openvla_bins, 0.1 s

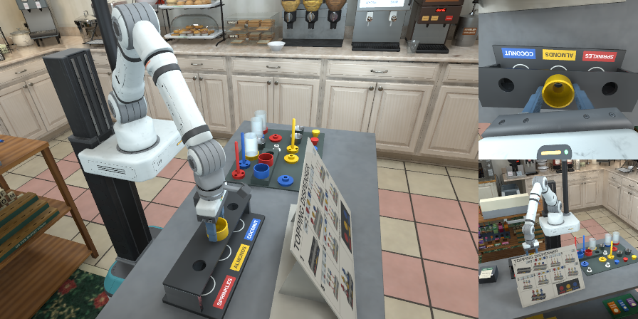R -60 182 799, 6 83 55, -23 55 -80, 56. Base. Camera 690, -6 -84 -54

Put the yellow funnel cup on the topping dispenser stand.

128 128 128 127 128 128 173 128 128 128
